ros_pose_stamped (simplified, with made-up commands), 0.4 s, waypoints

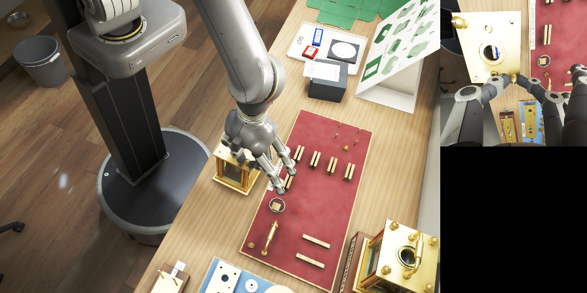R 547 -37 167, 0 1 -100, 99 14 0, 9, tips 0 -18 175, 30 107 170, 0 14 178, -30 108 169. Base. Camera 799 -410 885, -38 41 -83, 75 66 -1
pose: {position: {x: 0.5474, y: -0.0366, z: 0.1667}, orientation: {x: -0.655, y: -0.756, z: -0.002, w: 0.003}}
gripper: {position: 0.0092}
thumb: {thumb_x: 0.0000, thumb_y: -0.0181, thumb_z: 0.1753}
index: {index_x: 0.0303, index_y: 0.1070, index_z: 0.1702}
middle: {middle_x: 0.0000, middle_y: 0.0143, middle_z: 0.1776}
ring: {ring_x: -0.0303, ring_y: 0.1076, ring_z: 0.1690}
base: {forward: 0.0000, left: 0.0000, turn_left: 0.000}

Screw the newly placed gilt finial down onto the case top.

pose: {position: {x: 0.5467, y: -0.0358, z: 0.1676}, orientation: {x: -0.910, y: -0.414, z: -0.003, w: 0.002}}
gripper: {position: 0.0000}
thumb: {thumb_x: 0.0000, thumb_y: 0.0002, thumb_z: 0.1676}
index: {index_x: 0.0303, index_y: 0.0994, index_z: 0.1748}
middle: {middle_x: 0.0000, middle_y: -0.0136, middle_z: 0.1637}
ring: {ring_x: -0.0303, ring_y: 0.0955, ring_z: 0.1760}
base: {forward: -0.0001, left: 0.0000, turn_left: 0.000}
